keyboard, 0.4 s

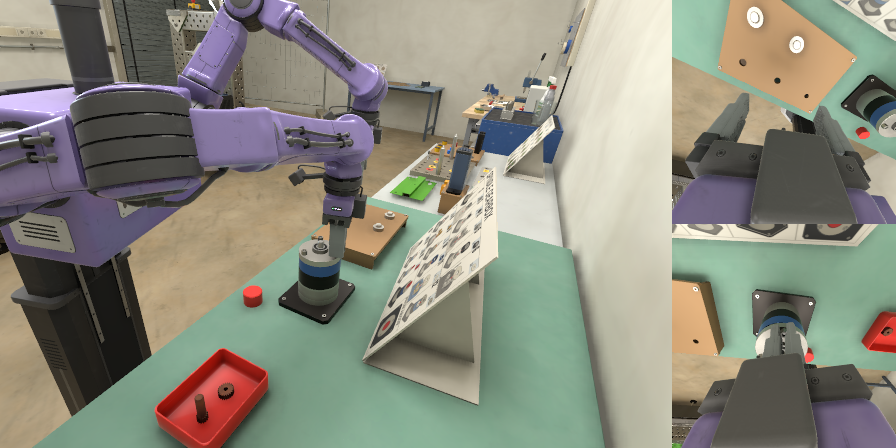R 26 355 578, 0 100 0, -17 0 -99, 9. L 80 291 866, 0 100 0, -17 0 -98, 94. Base. Camera 488, 3 46 89, 100 -7 0

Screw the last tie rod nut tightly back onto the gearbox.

R> e31 x9
